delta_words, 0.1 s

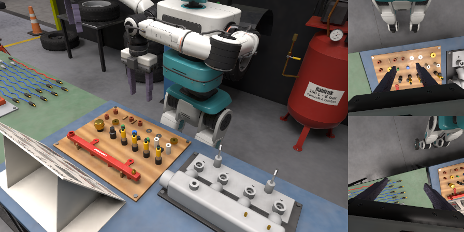R -442 343 1142, 0 100 0, 54 0 -84, 128. L -109 487 791, 1 100 0, 83 0 -56, 69. Base. Camera 651, 2 60 80, 100 -4 0

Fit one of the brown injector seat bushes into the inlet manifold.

R right 0 L left 10 down 37 away 10 tipaway 0 close 35
